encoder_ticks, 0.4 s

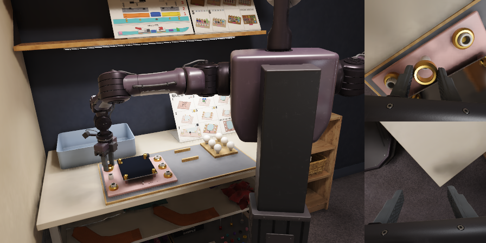R joints 101 46 -117 104 -70 3 65, 462 -217 922, 0 0 -100, 99 -14 0, 69. L joints 86 114 -111 85 -66 4 -39, 177 664 869, 0 0 -100, 99 -17 0, 38. Torso joints 768. Base. Camera -868 169 1459, 93 14 -34, 14 -99 -4
3198,2570,720,3232,1252,2083,2788,69,3031,3349,786,3010,1299,2089,1603,38,768,0,0,2048

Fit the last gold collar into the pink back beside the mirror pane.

3198,2570,720,3232,1252,2083,2789,69,3031,3343,767,3008,1318,2091,1609,0,768,0,0,2048
